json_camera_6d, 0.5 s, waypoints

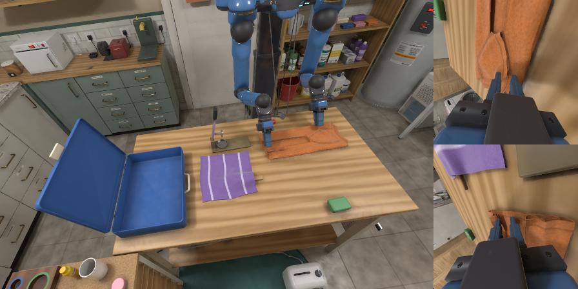R 266 0 1036, 15 97 17, -5 -17 98, 20. L 560 -113 1091, 15 97 18, -5 -17 98, 22. Base. Camera 837, -8 -65 -75
{"right": {"position": [0.266, 0.000, 1.036], "rotation": [-0.987, 0.160, -0.024, -0.052, -0.169, 0.984], "gripper": 0.020}, "left": {"position": [0.560, -0.113, 1.091], "rotation": [-0.988, 0.153, -0.029, -0.055, -0.171, 0.984], "gripper": 0.022}, "base": [0.000, 0.000, 0.000]}

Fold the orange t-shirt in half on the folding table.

{"right": {"position": [0.264, -0.015, 1.046], "rotation": [-0.987, 0.161, -0.022, -0.057, -0.217, 0.975], "gripper": 0.020}, "left": {"position": [0.558, -0.129, 1.101], "rotation": [-0.988, 0.154, -0.026, -0.060, -0.220, 0.974], "gripper": 0.022}, "base": [0.000, 0.000, 0.000]}
